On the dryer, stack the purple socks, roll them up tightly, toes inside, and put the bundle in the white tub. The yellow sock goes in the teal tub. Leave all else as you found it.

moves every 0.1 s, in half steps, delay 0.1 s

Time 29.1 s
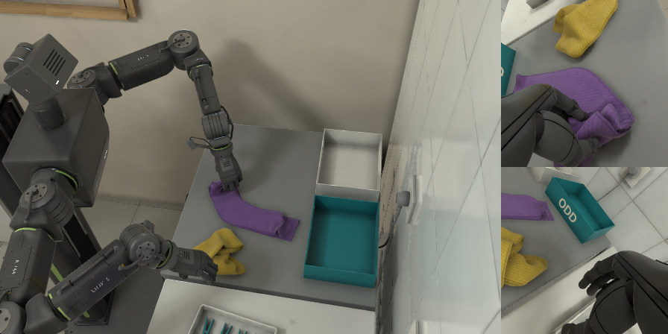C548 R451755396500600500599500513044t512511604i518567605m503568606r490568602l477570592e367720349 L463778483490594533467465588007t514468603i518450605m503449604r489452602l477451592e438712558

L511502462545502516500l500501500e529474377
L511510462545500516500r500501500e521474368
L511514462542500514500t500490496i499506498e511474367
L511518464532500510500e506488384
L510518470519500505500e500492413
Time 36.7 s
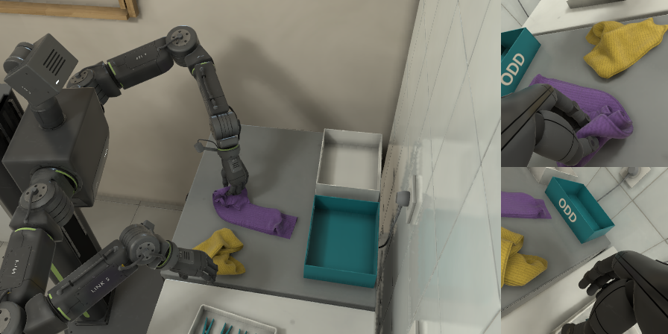C548 R451755396500600500599500513044t512511604i518567605m503568606r490568602l477570592e367720349 L465774475471595511447474581003t513467603i518451605m503452605r490456602l477454592e438705555

L507492491535492531500
L507496491536494529500t501488496m500503499
L507498489538496529500
L507500489538496529500r500501500e509504392
L507502489539496531500i499508497e499496379
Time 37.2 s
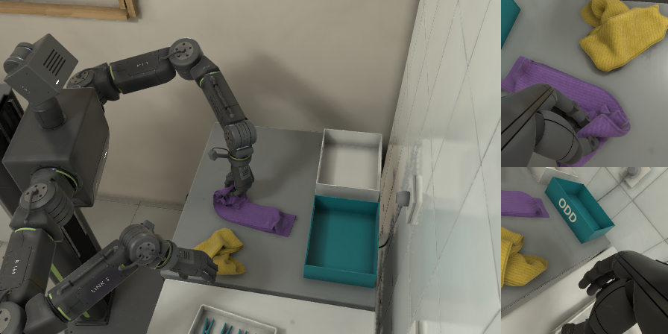C548 R451755396500600500599500513044t512511604i518567605m503568606r490568602l477570592e367720349 L466772473447578534453440565003t513467604i518452605m503452605r489456602l477455592e442706535

L507500489534496527500m500504499e487478368
L505496491523498517500e486478399
Lt501487495r500501500l500501500e488484443
hold
hold
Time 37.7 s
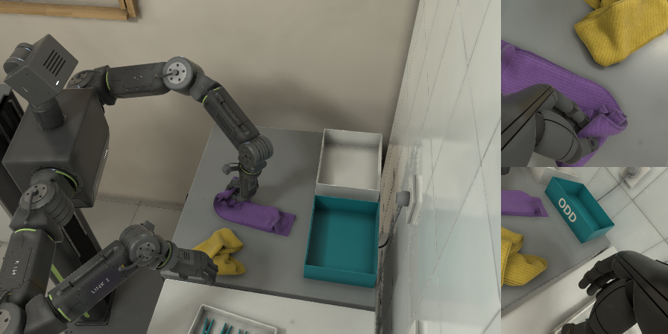C548 R451755396500600500599500513044t512511604i518567605m503568606r490568602l477570592e367720349 L467772471436562545462423552003t513467604i517452605m503453605r489457602l476456592e440703517

hold
hold
hold
L505512489498500498500
L511524476495500497500
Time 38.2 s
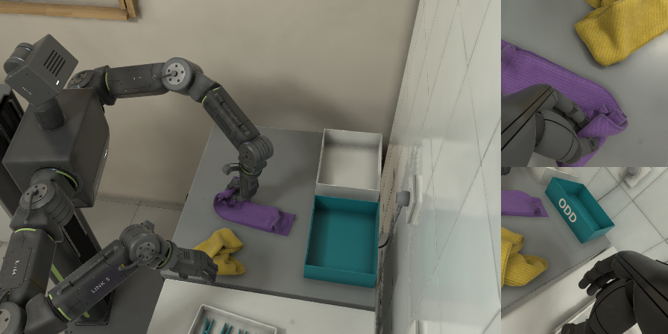C548 R451755396500600500599500513044t512511604i518567605m503568606r490568602l477570592e367720349 L467772471436562545462423552003t513467604i517452605m503453605r489457602l476456592e440703517

L514538472493500493500
L513540476488500490500e508542499
L508534487484500484500t501491497i500506498m501502499r500499500l500498500e510528529
L505524493479500477500t500499500i500501500m500498500r500494500l499495500e511510551
L502514498476500471500t500505500i501497500m500496500r500491500l502494500e507490562
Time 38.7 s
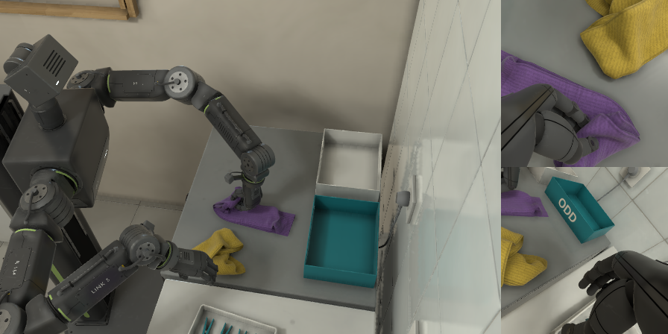C548 R451755396500600500599500513044t512511604i518567605m503568606r490568602l477570592e367720349 L470779466440568542458428556003t513467604i517452605m503453605r489457602l476456592e441709516

L500504500475500467500l501493500e504482568
L500500498473500465500t500509500i500494500m500493500r500492500l500493500e502484570
L500500498473502465500t499506500i500497500m500497500r500497500l499495500e500492571
L498502498473504465500t499510500i500494500m500494500r500494500l500492500
L498502498471506466500t500506500i500497500m500497500r500497500l500495500e497496561
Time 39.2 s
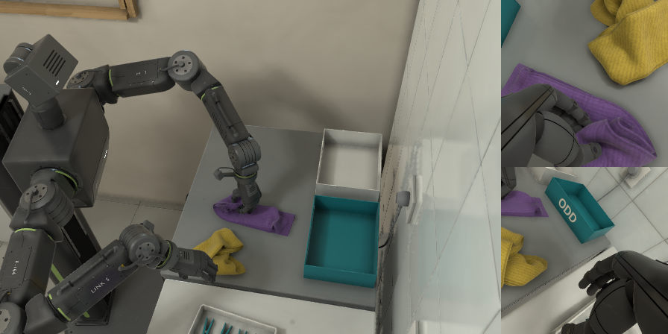C548 R451755396500600500599500513044t512511604i518567605m503568606r490568602l477570592e367721349 L472781465459587527444453568017t513476604i518446605m503447605r489447602l476446592e442706532

L498502498471506464500t500509500i500494500m500494500r500494500l500493500
L498502498471506464500i500497500l500497500
L496496501473506464500t500508500i500494500m500494500r500494500l500494500
L494484501473508465500l500496500
L491460505473508465500t500508499i500493500m500493500r500493500l500493500
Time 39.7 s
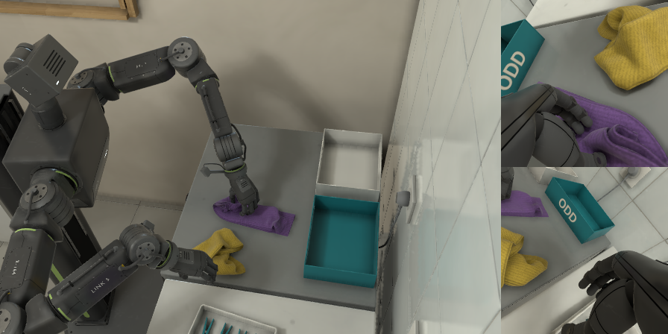C548 R451755396500600500599500513044t512511604i518567605m503568606r490568602l477570592e367721349 L473782464482598511439480576034t513486604i518440605m503440605r489440602l477438592e441703541

L487440508475508467500
L489448508482506476500t499504500
Lt500497501
L496488503495500495500t500495501
hold
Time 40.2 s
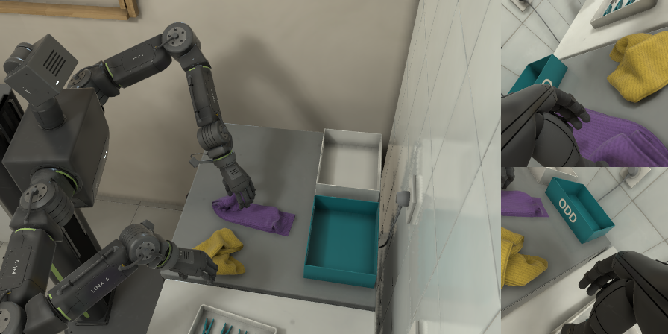C548 R451755396500600500599500513044t512511604i518567605m503568606r490568602l477570592e367721349 L472774464502600497441504580047t512493604i518434605m503433605r489433602l477432592e437697549

Lt500497500
hold
hold
L481504523491506493500t500501500i500499500m500499500r500499500l500499500
L464508544482512488500i500498500r500498500l500498500
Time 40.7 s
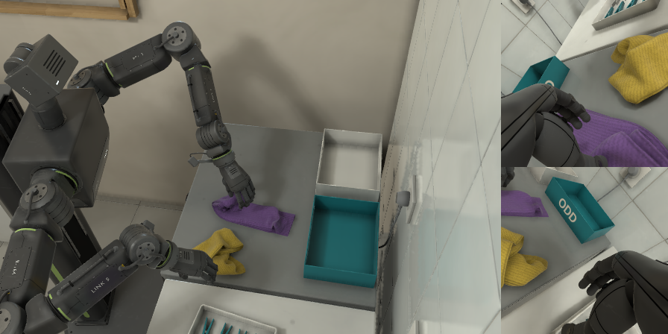C548 R451755396500600500599500513044t512511604i518567605m503568606r490568602l477570592e367721349 L471774465504600495441506581043t513488604i518433605m503433605r489433602l477431592e437698551

L452516559478516485500m500499500
L452522557478516485500
L464534542484512490500
L477544523491506493500t500499500i500501500r500502500l500502500
L489546510495504497500m500501500r500501500l500501500
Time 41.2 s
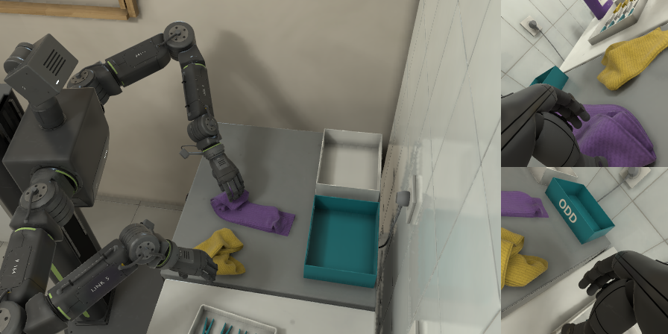C548 R451755396500600500599500513044t512511604i518567605m503568606r490568602l477570592e367721349 L464778474511598482450522584045t513489604i518432605m503432605r489431602l477430592e433709568

L496542503496502499500t500497500i500503500m500502500r500503500l500502500
L500528498496500499500t500496500i500502500m500501500r500505500l500505500
L502514498493500497500t500491499i500505500m500502500r500505500
L503510495493500497500t501486498i500508499m500504499r500505500l500505500
L505510495491500495500t502487498i500508499m500505499r500504500l500503500
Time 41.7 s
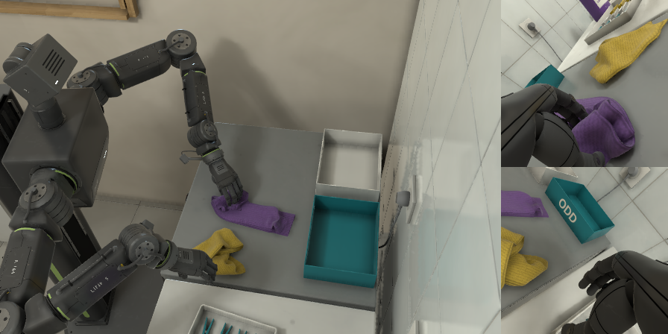C548 R451755396500600500599500513044t512511604i518567605m503568606r490568602l477570592e367721349 L464784474513597478451526583031t512479603i518437605m503435605r489437602l476436592e432719571

L505506495491500495500t501490498i500507499m500505499r500504500l500504500
L501504496489500493500t501494499i500506499m500504500r500505500l500504500
L499502496489500493500t500495499i499506499m500504500r500505500l500505500
L499502496489500493500
L501502496487498494500t500495499i500505499m500503500r500504500l501503500
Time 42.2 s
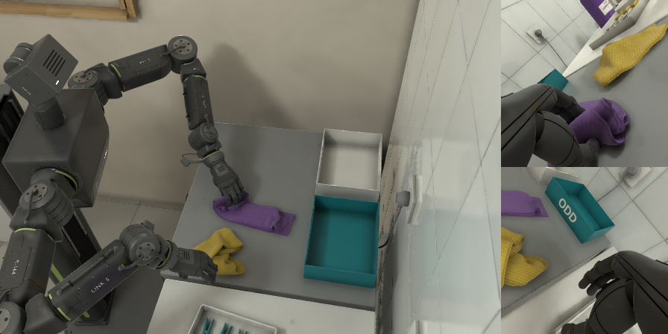C548 R451755396500600500599500513044t512511604i518567605m503568606r490568602l477570592e367721349 L465784472517595472452533582016t513470602i517443604m503441604r489442602l476441592e431724572

L501502496487498494500i500505499m500503500l501502500
L501502496487500492500l500502500
L501500496487500492500t501495499i500505499m500502500r500503500l500502500
L501500496489500493500i500505500m500502500l500502500
L501502496489500493500i500506500
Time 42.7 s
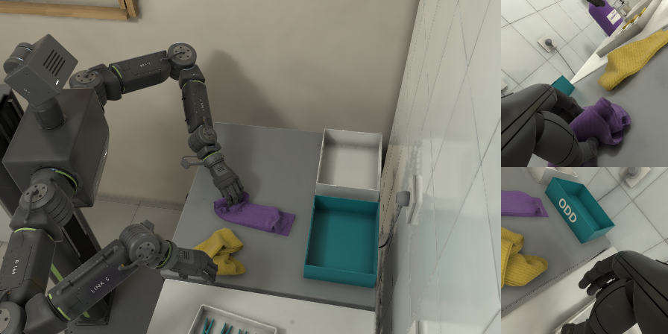C548 R451755396500600500599500513044t512511604i518567605m503568606r490568602l477570592e367721349 L465784471522590463454543578012t514468602i518445604m503444604r489446603l477445592e428734575

Lt500495499i500506499m500503500r500502499
Lt500494498i500507498r500503499l500502500
L500500500498500498500m500503499
Lt500493498l500502500
hold
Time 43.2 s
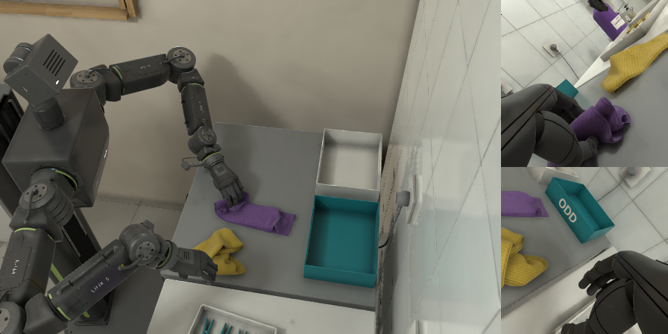C548 R451755396500600500599500513044t512511604i518567605m503568606r490568602l477570592e367721349 L466784470524589460455547576010t514468602i518446605m503446604r489447602l477447592e427737576

hold
L498500502500498502500i499507498m501503500r501502500
L496494503508496513500
L492486503516492526500r500503500
L490480503523490535500m500503499l500501500e538388466
L486476504526488539500i500507498e534376455
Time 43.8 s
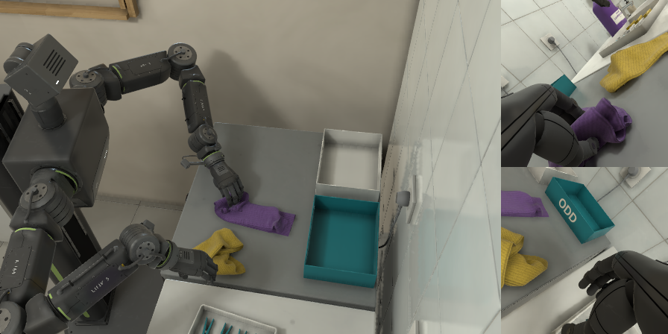C548 R451755396500600500599500513044t512511604i518567605m503568606r490568602l477570592e367721349 L465783471517592465450539577010t514468602i517446605m504447605r489449603l477448592e429733575

L487474506526488541500t500492497
L487474508526488541500
L491474507528486540500
L493478505528486540500e511404436
L498480500526484541500e511446448
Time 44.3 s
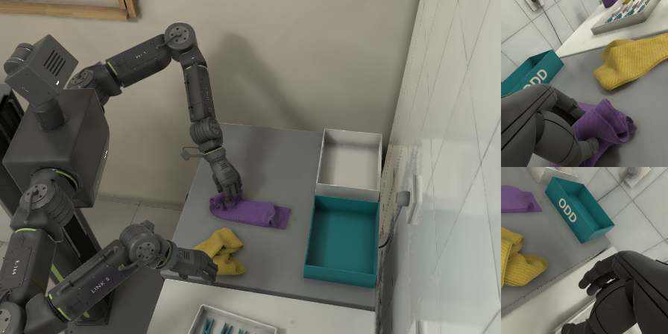C548 R451755396500600500599500513044t512511604i518567605m503568606r490568602l477570592e367721349 L462779472492598483436508577009t513469602i517447604m504447604r489450603l477449592e434708565

L502484498522484541500
L505488493520484542500t501491497
L509490493520484544500
L509492491520482544500
L511492490518482544500i500507498m500502499r501502499l500501500
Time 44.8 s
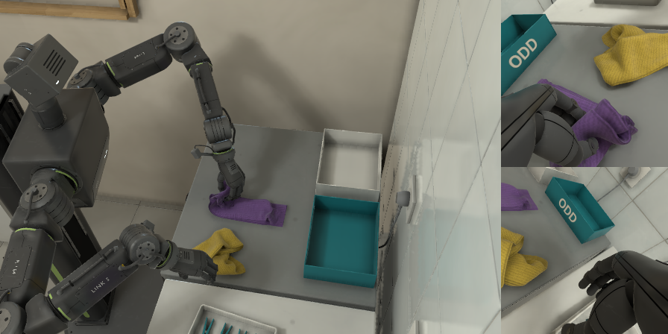C548 R451755396500600500599500513044t512511604i518567605m503568606r490568602l477570592e367720349 L463776471461592498430472566008t513468602i518447604m504447604r489450603l477449592e437702554

L512494488520482542500
L516496488522484539500
L523500480524490539500m500502500
L531508475528494538500i499506499e520536398
L536516471527498536500e517542376
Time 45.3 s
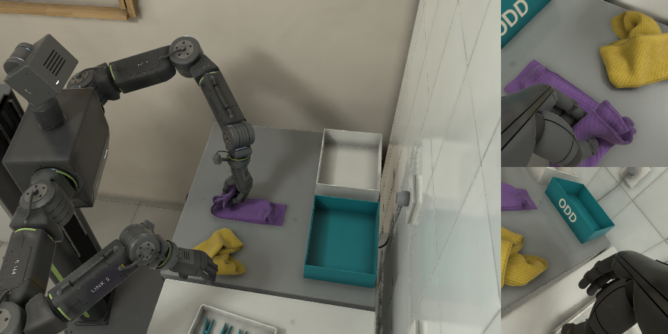C548 R451755396500600500599500513044t512511604i518567605m503568606r490568602l477570592e367720349 L467775468436577507437443552008t513468603i518448604m504448604r490450602l477450592e442708540

L538524468527498531500m500503499e508548370
L530526471516500512500t501490497i500507498r500502500l500501500
L523524479507500493500
L515516490498500474500t501494499i500505499m500502500r500501500l500499500
L508508497492500461500t501502501i500499500m500498501r500496500l500495500
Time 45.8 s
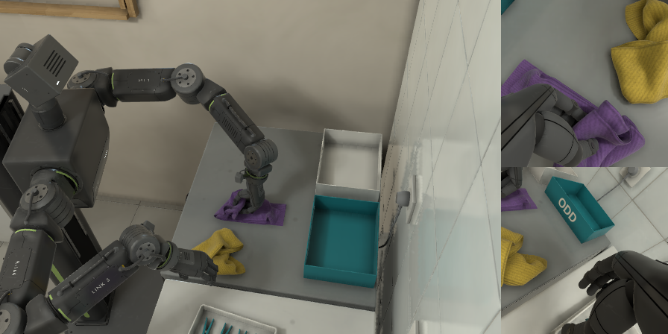C548 R451755396500600500599500513044t512511604i518567605m503568606r490568602l477570592e367720349 L473780463431570515441433545008t512469603i518449605m503449604r490451602l477451592e443714524

L502502500488502455500t500507501i500496500m500496501r500493500l500493500
L500500498485504454500i500497500m500497500r500495500e497468551
L500502498483508454500t500510500i500494500m500495500r500494500l500493500
L499502496483510454500t500506500i500498500m500498500r500498500l500497500e497486547
L498502498483510454500t500510500i500495500m500495500r500494500l500494500e496492545
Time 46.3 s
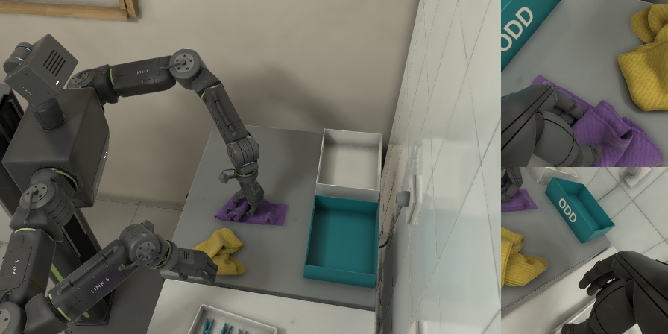C548 R451755396500600500599500513044t512511604i518567605m503568606r490568602l477570592e367720349 L474782462454588510426456551022t513478604i518444605m503444605r490444602l477442592e442708532

L495502497485510454500t500506500i500498500m500498500r500497500l500497500e496498543
L496494499485510454500t500509500i500494500m500494500r500493500l500494500
L494480499485512454500i500497500m500496500r500497500l500497500
L490456501485512454500t499510499i500493500m500493500r500493500l500493500
L486440502486510456500m500495500
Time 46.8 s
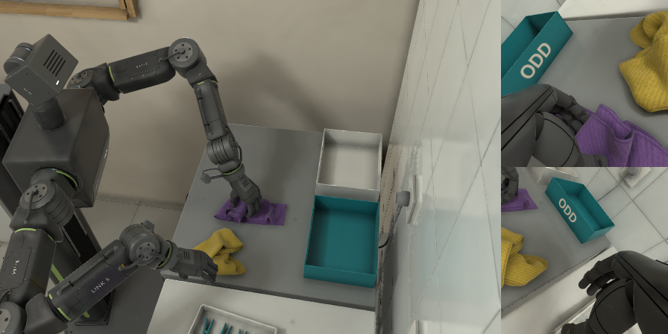C548 R451755396500600500599500513044t512511604i518567605m503568606r490568602l477570592e367720349 L475781461486599502421488560038t513488604i518438605m503438605r490437602l476436592e441705540

L488446504489506467500t499504500
Lt500497501
Lt500495501
hold
hold
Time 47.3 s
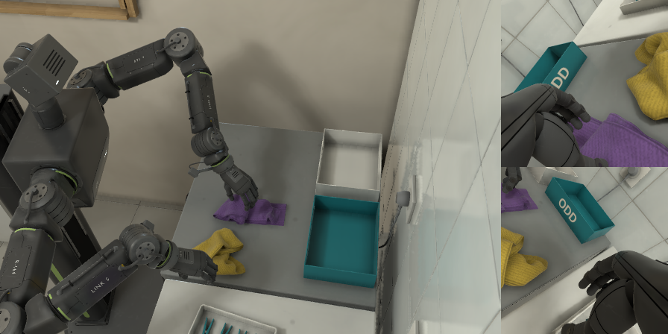C548 R451755396500600500599500513044t512511604i518567605m503568606r490568602l477570592e367720349 L474773461504600496423505563044t512490604i518433605m503434605r490433602l476431592e439700545

hold
hold
hold
L499500504
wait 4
L483502510499486494500t500501500i500498500m500498500r500498500l500498500
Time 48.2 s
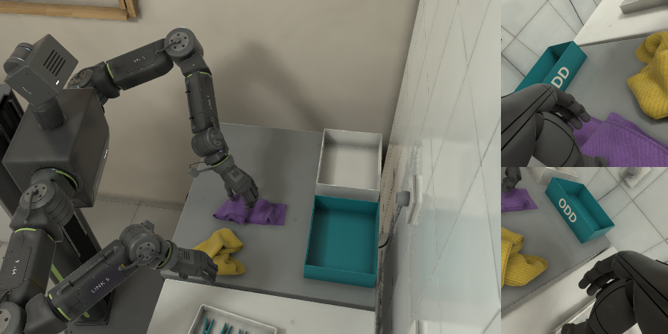C548 R451755396500600500599500513044t512511604i518567605m503568606r490568602l477570592e367720349 L474773461504600496423505563043t512489605i518433605m503434605r490433602l476431592e439700546

L468508519496472488500t500502500i500497500m500497500r500497500l500497500
L457510524492462483500t500503500i500497500m500496500r500497500
L453510525489458481500i500498500
L455512525489458481500t500503500i500497500m500497500r500497500l501498500
L459518522492462483500
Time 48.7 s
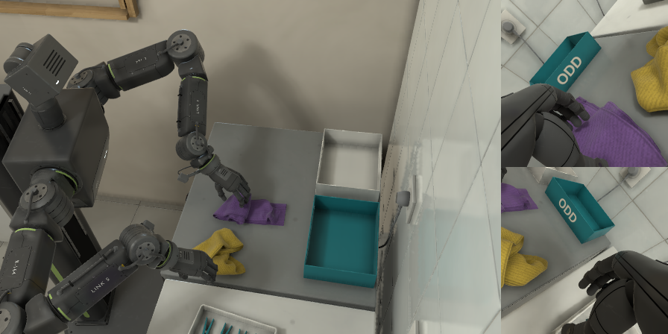C548 R451755396500600500599500513044t512511604i518567605m503568606r490568602l477570592e367720349 L468775465514599494412515545049t512491605i518430605m503430605r490430602l476428592e439703548

L468530517492472489500l500498500
L479540511495482493500t501500500i500501500m500501500r500501500l500501500e509534480
L489544506i500501500m500501500r500501500l500501500
L496538503499496496500t500497500i500503500m500503500r500502500l500502500
L500524502499498494500t500496500i500502500m500501500r500506500l500505500
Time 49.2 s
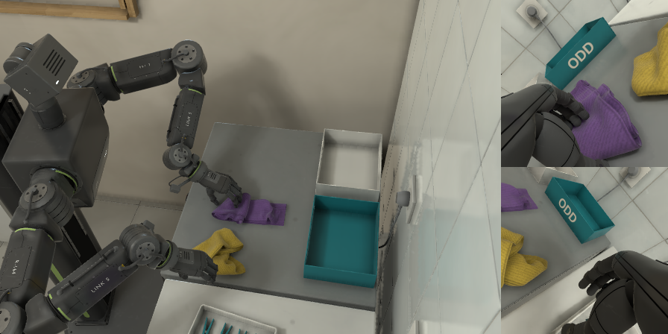C548 R451755396500600500599500513044t512511604i518567605m503568606r490568602l477570592e367720349 L464782467522597493407523529052t513493605i518429605m503429605r490429602l477427592e441711546

L504512501499500494500t500492500i500504500m500502500l500506500
L506510501499500494500t500495500i500505500m500504500r500504500l500503500
L510510501497500492500t500495500i500505500m500505500r500505500l500503500
L510510499497500490500t500496500i500505500m500505500l500503500
L508510501496500488500t500495500i500505500m500505500r500505500
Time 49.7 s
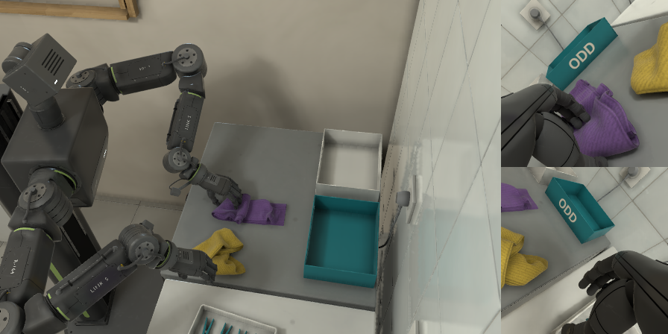C548 R451755396500600500599500513044t512511604i518567605m503568606r490568602l477570592e367720349 L465783467526596492408528528042t512488604i518434605m503434605r490436602l477434592e442714545

L508510501496500486500i500505500m500505500r500505500l500504500
L506510501496500486500t500493500i500505500m500505500r500506500
L506510499496500484500t500496500i500505500m500505500l500504500
L506510499496500484500t500495500i500505500m500505500r500506500l500504500
L508508499496500484500t500492501i500505500m500505500l500504500
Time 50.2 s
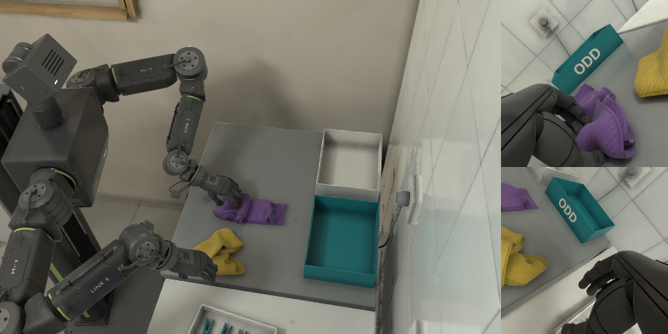C548 R451755396500600500599500513044t512511604i518567605m503568606r490568602l477570592e367720349 L466783467535593489411537527028t512481604i518441605m503441605r490443603l477439592e442716545

L506508499496500484500t500496501i500505500m500505500r500506500l500505500
L506508501496500484500t500493501i500506500m500505500r500505499l500505500
L506508501496500484500t500497500i500506500m500505500r500506499l500506500e503510490
L506508501496500486500t500496500i500507500m500505500r500506499l500506500e502510488
Re500502500 L506506501496500486500t500496500i500508499m500505500l500506500e501510492
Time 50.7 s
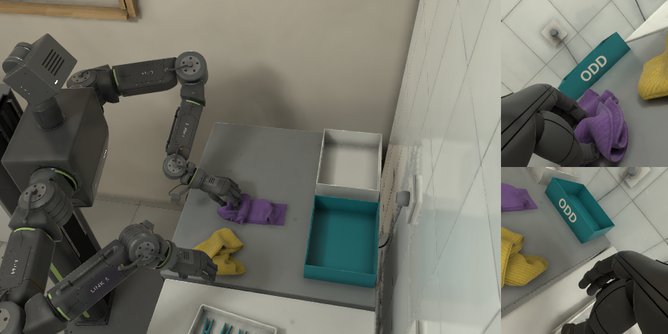C548 R451755396500600500599500513044t512511604i518567605m503568606r490568602l477570592e367720349 L468783466545588486416547526015t513474604i518446606m503447606r489450602l477447592e442719544

L504506501t499498500i500508499m500506500r500505500l500506500
L504506501499500494500t499501500i500509499m500506500r500505500l500506500e501504494
Li499503499m500507499r500506500l500506500e501498492
Lm500507499r500507499l501506500
Lm500507499r500507499l501506499
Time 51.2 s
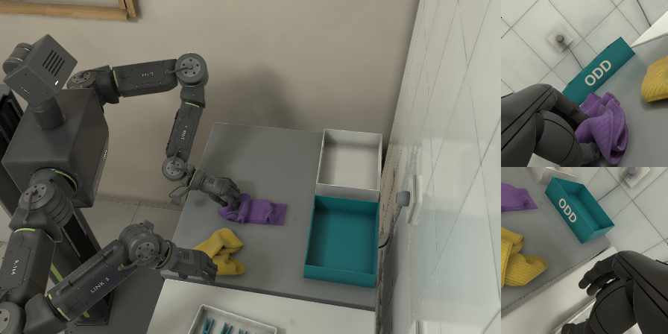C548 R451755396500600500599500513044t512511604i518567605m503568606r490568602l477570592e367721349 L468783466549586485418551525012t513475605i518450606m503452606r489455603l476456592e443719543

Lt500495499i500506499m501503499r501504499l501501499
Lt500489497i500509497m501504497
Lt501484495i500512496m501505496l500499500
Lt501483495m500506497
hold
